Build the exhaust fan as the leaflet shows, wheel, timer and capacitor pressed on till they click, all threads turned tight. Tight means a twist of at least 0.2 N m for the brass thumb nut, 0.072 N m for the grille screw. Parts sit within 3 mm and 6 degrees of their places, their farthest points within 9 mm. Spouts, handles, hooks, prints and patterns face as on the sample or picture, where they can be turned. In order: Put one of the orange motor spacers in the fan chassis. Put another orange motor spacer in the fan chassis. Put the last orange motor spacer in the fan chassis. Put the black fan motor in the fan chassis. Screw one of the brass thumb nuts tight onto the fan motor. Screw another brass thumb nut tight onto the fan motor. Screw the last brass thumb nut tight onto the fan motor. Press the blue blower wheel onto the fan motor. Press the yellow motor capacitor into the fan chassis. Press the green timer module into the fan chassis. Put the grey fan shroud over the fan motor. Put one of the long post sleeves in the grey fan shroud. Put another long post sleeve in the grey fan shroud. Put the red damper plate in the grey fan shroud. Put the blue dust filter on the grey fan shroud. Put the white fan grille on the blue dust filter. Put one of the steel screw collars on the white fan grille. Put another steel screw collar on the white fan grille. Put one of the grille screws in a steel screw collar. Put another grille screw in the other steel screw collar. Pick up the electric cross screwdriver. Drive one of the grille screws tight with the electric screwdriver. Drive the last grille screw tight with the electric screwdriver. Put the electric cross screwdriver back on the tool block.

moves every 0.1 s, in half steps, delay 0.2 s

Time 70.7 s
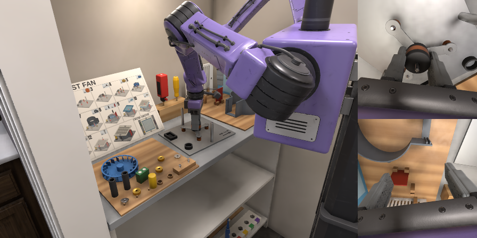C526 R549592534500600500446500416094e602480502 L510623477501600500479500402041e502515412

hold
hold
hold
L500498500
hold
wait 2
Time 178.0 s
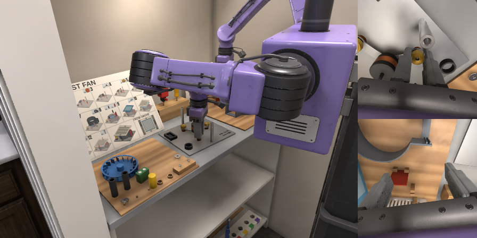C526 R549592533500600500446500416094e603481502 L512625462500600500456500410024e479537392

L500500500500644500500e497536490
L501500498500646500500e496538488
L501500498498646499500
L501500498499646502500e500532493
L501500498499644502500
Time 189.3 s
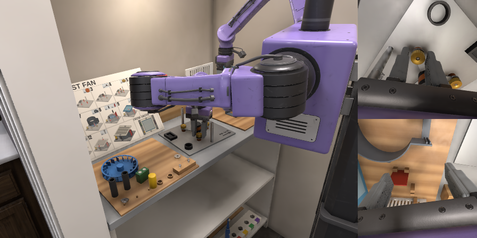C526 R549592533500600500446500416094e602480502 L512625461500600500405500531031e478548389

L500500500500346500500e503470510
L500498500502348501500
L500500500500348500500e503468510
L500498500502348501500
L498500499500352500500e506466509
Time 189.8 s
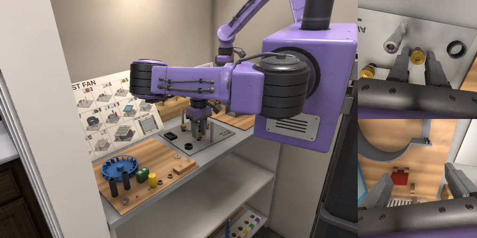C526 R549592533500600500446500416094e602480502 L512625462500600499426500433031e478542391

L498500499500380500500
L500502500500412500500
L500500500500448500500
hold
hold
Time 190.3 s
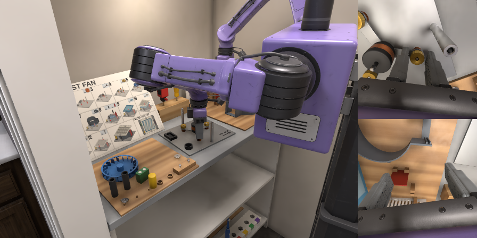C526 R549592533500600500446500416094e602480502 L512625462500600499508499400031e480535393

L500500500500498500469
hold
hold
hold
hold
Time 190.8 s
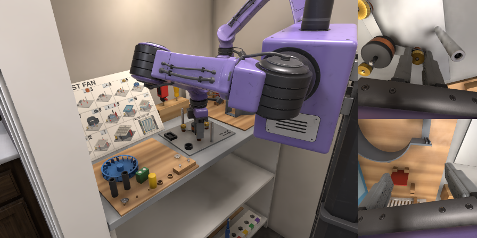C526 R549592533500600500446500416094e602480502 L512625462500600499520499402023e480534394

hold
L500500500500544500500e494516491
L500500500500590500500
L500500500500626500500e489538485
L500500500500638500500
L500500500500642500500e492542484
L500500500500644500500
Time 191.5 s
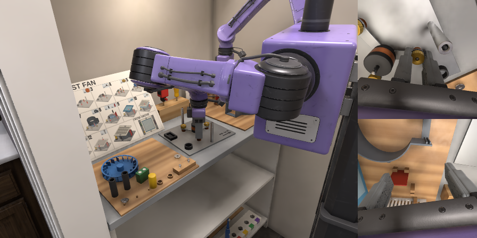C526 R549592533500600500446500416094e603481502 L512625462500600499483499401022e479537392

L500500500498644499500e495540487
L500500500498646499500
L500500500498646499500e499536492
L500500500498646499500
L500500500500644500500e498530489
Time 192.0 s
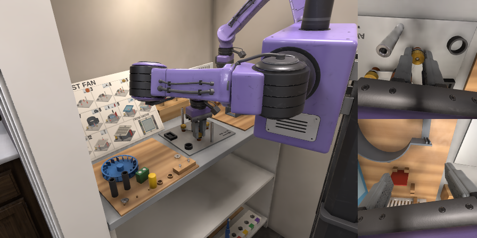C526 R549592533500600500446500416094e602480502 L512625462500600500409500460022e478544390

L500500500500644500500e500532490
L500500500500644500500
L500500500500646500500e501532491
L500500500500646500500e503530495
L500498500500646500500e503532492
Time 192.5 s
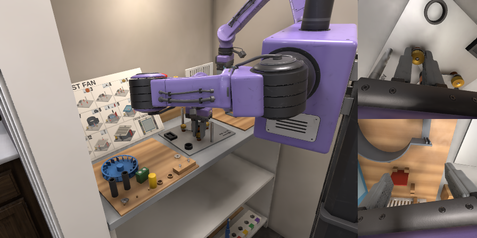C526 R549592533500600500446500416094e602480502 L512625462500600500416500555022e478550388

L501498498497644500500
L501498498497644500500e505528496
L501498498499644502500
L501498498500646500500e505528493
L501498498500646500500e505524496
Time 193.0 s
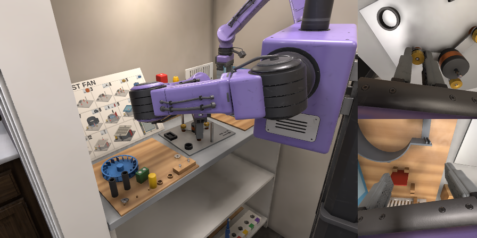C526 R549592534500600500446500416094e602480502 L512625462500600500501500600022e478556386

L501498498500646500500e506526495
L501498498500644500500e507526497
L501498498499644502500
L501498498499644502500e507524497
L501498498499646502500
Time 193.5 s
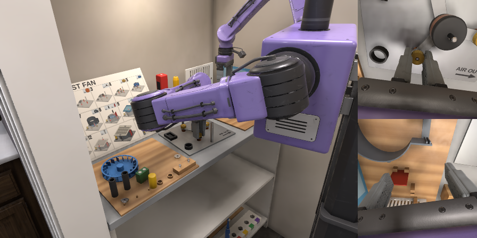C526 R549592534500600500446500416094e602480502 L512625462500600500585500553022e479561385

L501498498499646502500e510526497
L501498498499638502510
L501498498500600500509
L501498498500558500500
L500500500
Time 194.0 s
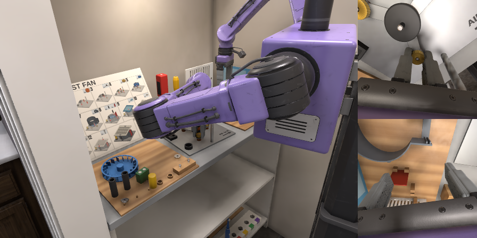C526 R548592534500600500446500416094e602480502 L512625462500600500591500459022e480566384

L500500500500500500500
L499500502500458500500e500498503
L500500500500416500500
L500500500500384500500e497486505
L500500500500368500500e495482507
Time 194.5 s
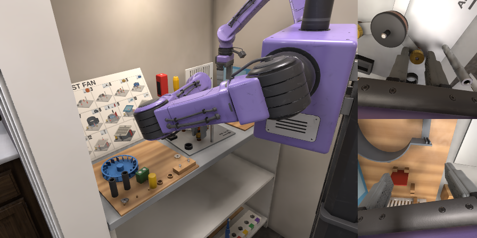C526 R549592533500600500446500416094e602480502 L512625462500600500581500441031e481566384

L500500500500362500500
L500500500500360500500e495480507
L500500500500360500500
L501500498500366500500e495480504
L500500500500388500500
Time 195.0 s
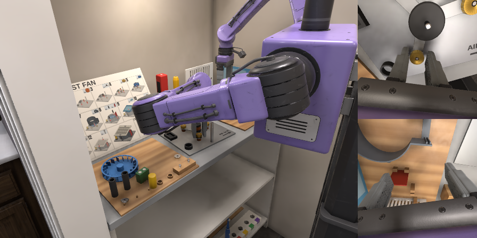C526 R549592533500600500446500416094e602480502 L512625462500600500597500524031e479562385

L500500500500416500500
L500500500500450500500
Le500500500
hold
L498500499500498500469
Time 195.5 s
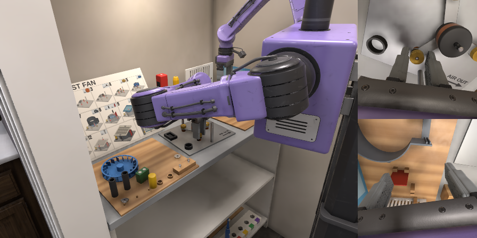C526 R549592533500600500446500416094e602480502 L512625462500600500557500582031e479558386

hold
hold
hold
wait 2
L500498500500546500500e501506498
L500498500500594500500e503516495
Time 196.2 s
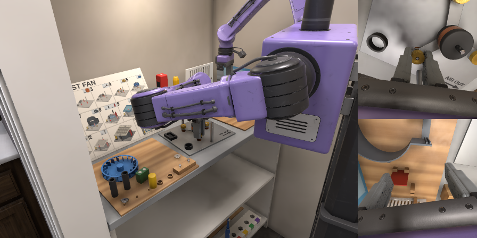C526 R549592533500600500446500416094e602480502 L512625461500600500554500584023e479559386

L500498500500632500500
L500498500500648500500e506526495
L500498500500652500500
L501500498500468500500e499496502
hold
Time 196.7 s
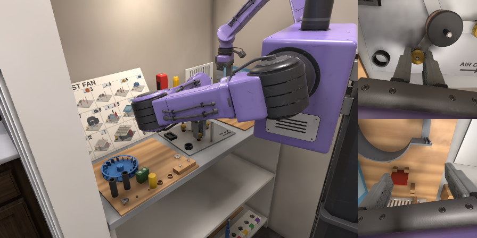C526 R549592533500600500446500416094e602480502 L512625462500600500591500542024e479561385

hold
hold
hold
L501500498500498500500
L501500498500508500500
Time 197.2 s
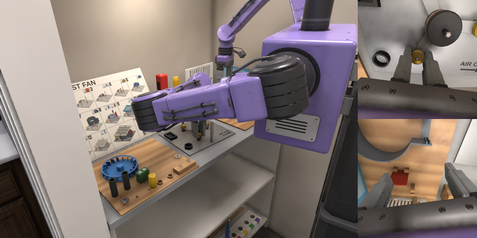C526 R549592534500600500446500416094e602480502 L512625462500600500586500551023e479561385

L501500498500516500500
L501500498500520500500
L500500500500520500500
L500500500500520500500
L500500500500518500500
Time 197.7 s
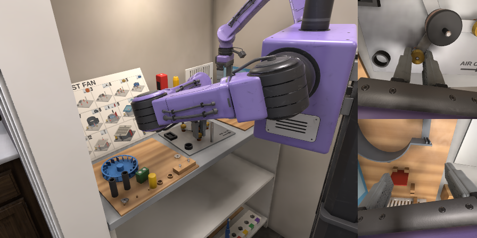C526 R549592533500600500446500416094e602480502 L512625461500600500588500548023e479561385

L500500500500518500500
L500500500500518500500e503508500
L500500500500520500500
L500500500500520500500
L500500500500520500500
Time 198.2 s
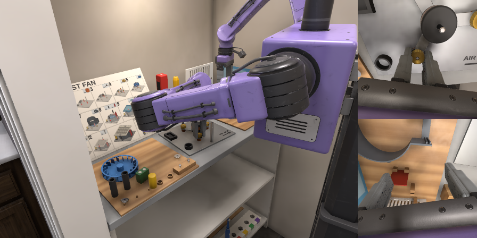C526 R549592533500600500446500416094e602480502 L512625461500600500593500536023e479561385

L500500500500520500500
L500500500500520500500
L500500500500516500500
L500500500500512500500
L500500500500510500500
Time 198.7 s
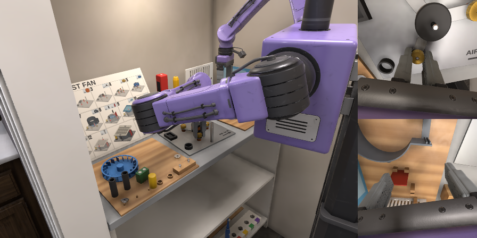C526 R549592533500600500446500416094e602480502 L512625461500600500597500524022e479562385

L500500500500508500500
L500500500500508500500
L500500500500508500500
L500500500500508500500
L500500500500508500500
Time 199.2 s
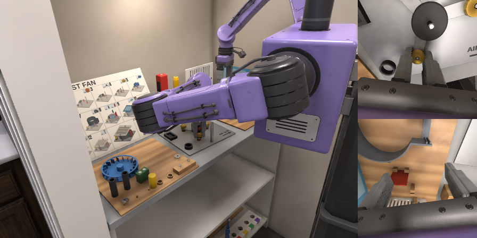C526 R549592533500600500446500416094e602480502 L512625461500600500598500518022e479562385

L500500500500508500500e503508500
L500500500500508500500
L500500500500510500500
hold
L500500500500508500500
